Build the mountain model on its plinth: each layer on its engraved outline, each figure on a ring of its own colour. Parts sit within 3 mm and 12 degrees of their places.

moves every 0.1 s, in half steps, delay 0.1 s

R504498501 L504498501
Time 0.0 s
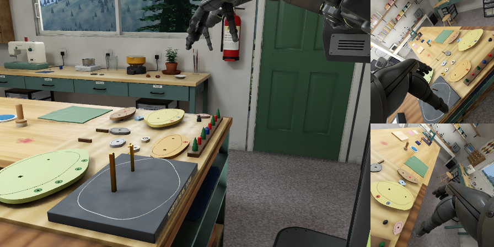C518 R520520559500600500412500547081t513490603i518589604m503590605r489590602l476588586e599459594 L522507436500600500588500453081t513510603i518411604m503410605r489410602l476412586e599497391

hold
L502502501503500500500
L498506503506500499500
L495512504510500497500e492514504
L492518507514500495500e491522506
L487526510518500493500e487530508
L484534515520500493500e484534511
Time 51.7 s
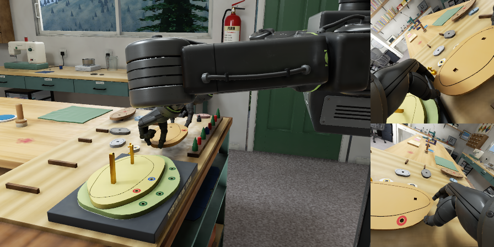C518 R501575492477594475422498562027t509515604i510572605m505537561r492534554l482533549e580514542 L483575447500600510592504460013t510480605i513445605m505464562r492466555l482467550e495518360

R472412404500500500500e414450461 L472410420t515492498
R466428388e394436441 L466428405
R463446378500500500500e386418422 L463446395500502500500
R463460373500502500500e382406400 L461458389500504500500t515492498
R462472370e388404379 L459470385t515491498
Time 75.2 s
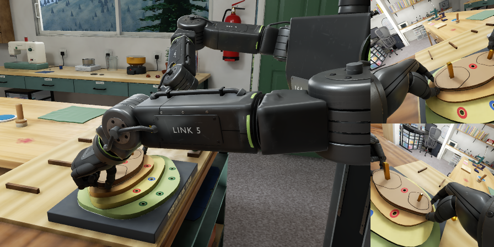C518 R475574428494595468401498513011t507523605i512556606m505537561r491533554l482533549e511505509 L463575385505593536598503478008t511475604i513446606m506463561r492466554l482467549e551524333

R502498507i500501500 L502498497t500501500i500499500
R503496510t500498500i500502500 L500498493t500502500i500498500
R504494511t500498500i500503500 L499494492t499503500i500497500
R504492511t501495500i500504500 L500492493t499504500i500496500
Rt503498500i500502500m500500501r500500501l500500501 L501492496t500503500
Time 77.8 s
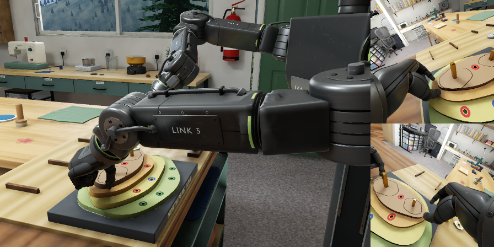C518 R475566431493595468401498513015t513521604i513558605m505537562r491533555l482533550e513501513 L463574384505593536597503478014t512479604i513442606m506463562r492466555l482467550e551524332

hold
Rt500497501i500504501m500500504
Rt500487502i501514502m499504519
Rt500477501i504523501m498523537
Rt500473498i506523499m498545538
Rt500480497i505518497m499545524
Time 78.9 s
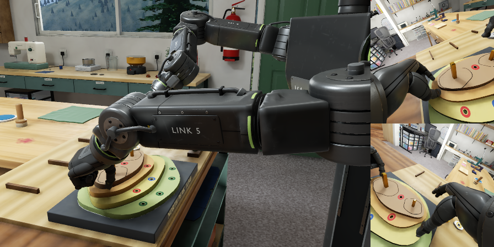C518 R475566431494595468401498513081t512490603i520590604m505589605r491533555l482533550e513501513 L463574384505593536597503478014t512479604i513442606m506463562r492466555l482467550e551524332

R491498533503484502500i500492501m500495500e515490531 L508476496500502500500
R483498557506472505500t500505501i500496500m500495500 L518466483497504500500
R476496572509464504500 L531464468493506502500e520474473
R472496584511458506500 L543464452490508503500
R472498589511456506500 L553464439489508504500
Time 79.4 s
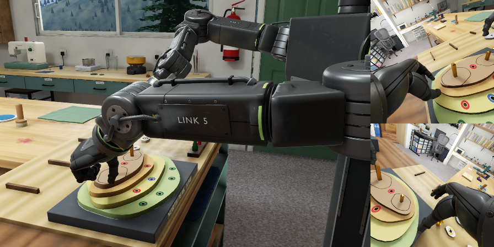C518 R471566441497596471400495496072t512495605i520580605m505581605r491533555l482533550e517500521 L466569380505594534597503475014t512479604i513442606m506463562r492466555l482467550e553522330

R470498590511454506500m500499500e544508568 L559466431488510503500
R469498589511454506500t500502499e542518561 L561468428488510503500
R469498589510454507500t500502499e541520555 L561470428486512502500
R470498590511456508500t500499500i500499500m500499500e535520543 L559472427486512502500
R469498592511456508500t500501500i500500501m500499500e531524538 L559472427488512503500
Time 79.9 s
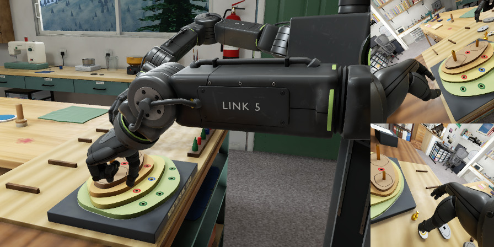C518 R465566460502598479408493462069t513499604i520580605m505580605r491533555l482533550e527502536 L478562365504597524595504468014t512479604i513442606m506463562r492466555l482467550e565517319

R470498590512456507500i500500501m501500500 L562472427488512503500
R470498590512454507500i500501500m500501500 L562472427488510503500
R472498589512454507500 L562474427485510504500
R470498587510454507500i500500499 L562472427485512504500
R470502587510452507500 L562472427486512502500
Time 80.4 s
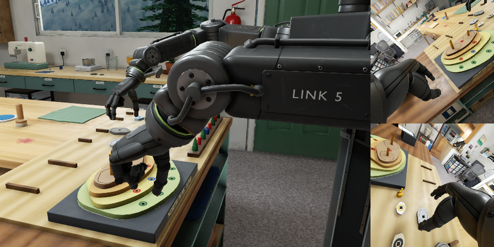C518 R458566480502599488425494434068t513499605i520580605m505580605r491533555l482533550e533507543 L490557349503599514592503461014t512479604i513442606m506463562r492466555l482467550e580514312

R472506589510452507500 L561474428488512503500
R472512589511454506500 L557474430488510503500
R474520585511456506500 L552478437489510502500
R476528579511458506500 L546480445489508502500
R479542569510464507500 L539482454492506501500
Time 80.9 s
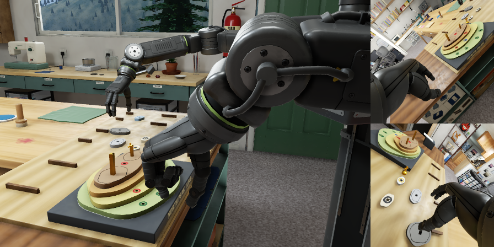C518 R451569499501600496452497412068t513499605i520580605m505580605r491533555l482533550e531512541 L502552334501600505588502453014t512479604i513442606m506463562r492466555l482467550e594513308

R482550554508472506500 L533484462493506502500
R489550534505482504500e475520469 L527488470494504501500
R496542519503490502500 L521492478496504499500
R498526509 L512494487
L508496493
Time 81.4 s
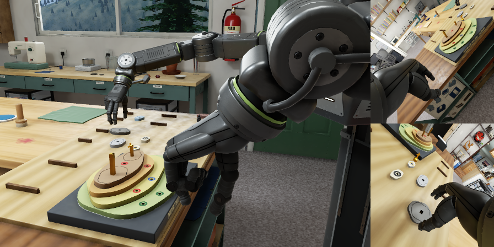C518 R448579508499600499467499405068t513499605i520580605m505580605r491533555l482533550e526517535 L508549327500600500587500450014t512479604i513442606m506463562r492466555l482467550e601512307

hold
hold
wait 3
R503514500501500498500
R500530500
R500538500501498498500
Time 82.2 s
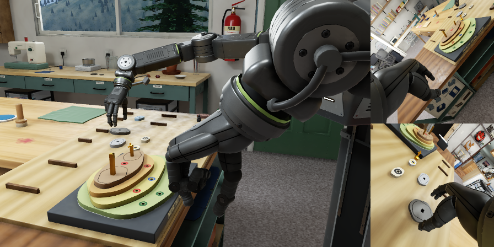C518 R448580508499600500468500405068t513499605i520580605m505580605r491533555l482533550e525518534 L509549326500600500587500450014t512479604i513442606m506463562r492466555l482467550e601512307

R500536500
R503528500
R503522500500500500500
R503514500
hold
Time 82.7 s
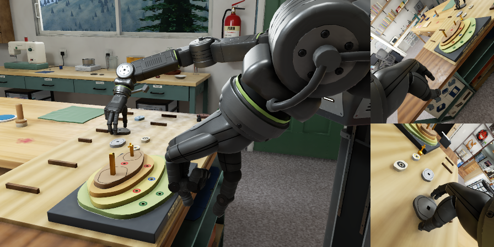C518 R448587508500600501469500405068t513499605i520580605m505580605r491533555l482533550e523522532 L508549326500600500586500450014t512479604i513442606m506463562r492466555l482467550e601512307

hold
Rt500502500i500496500m500497500
Rt500505500i500493500m500495500
hold
Rt500504500i500494500m500495500
Rt500504500i500494500m500495500
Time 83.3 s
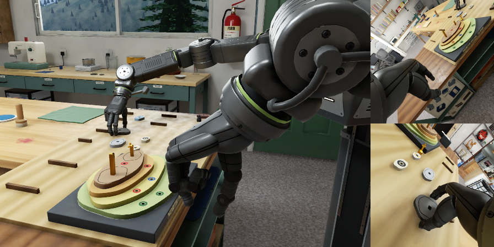C518 R448588508500600500468500405061t513503605i520574605m505579605r491533555l482533550e523523531 L508549326500600500587500450014t512479604i513442606m506463562r492466555l482467550e601512307

Rt500504500i500494500m500495500
Rt500501500i500499500m500495500
Rt500499500m500495500
Rm500495500
Rm500495500
Rm500495500
Rm500495500
